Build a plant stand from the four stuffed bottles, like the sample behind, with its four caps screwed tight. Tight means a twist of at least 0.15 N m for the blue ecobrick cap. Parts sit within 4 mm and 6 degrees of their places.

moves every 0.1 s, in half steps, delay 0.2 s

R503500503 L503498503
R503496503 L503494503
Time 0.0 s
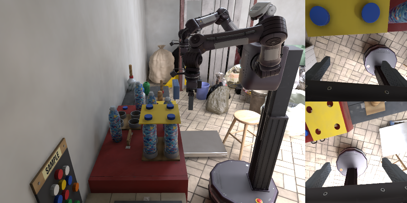C526 R552599605500600500517500598110e622520639 L543608469500600500517500598110e617525455

R504484501e496488496 L503484503e493486505
R504470501e496472496 L504470501e494472503
R504458501e496462496 L504458501e494460503
R504450501e495458493 L504448501e495456506
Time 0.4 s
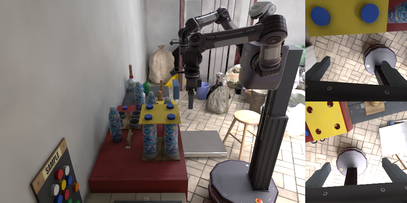C526 R552594605500600500517500598110e622517639 L543604469500600500517500598110e617522455

R501448501e497458492 L503446503e493454507
R503454503e495460493 L503452503e493458507
R503460503e496462496 L501458501e493460505
R503462503e494462497 L501460501e493460505
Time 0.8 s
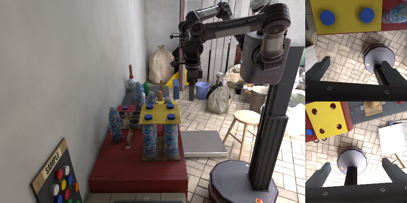C526 R552583605500600500517500598110e622507638 L543593469500600501518499598110e617512455

R504460501e494462497 L504460501e493460505
R504460501e494462497 L504460501e494460503
R504460501e494462495 L504458501e492460503
R503460503e494462495 L504458501e492460503
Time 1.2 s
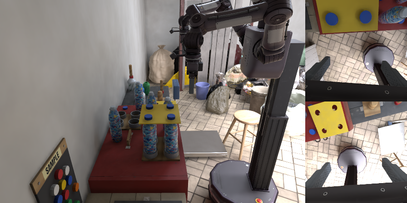C526 R552576605500600500517500598110e622498638 L543585469500600500518500598110e617503455

R503458503e494462495 L503456503e493460505
R503458503e496462496 L503458503e493460505
R504466501e493464499 L503464503e492462503
R504478501e492472500 L504478501e492472500
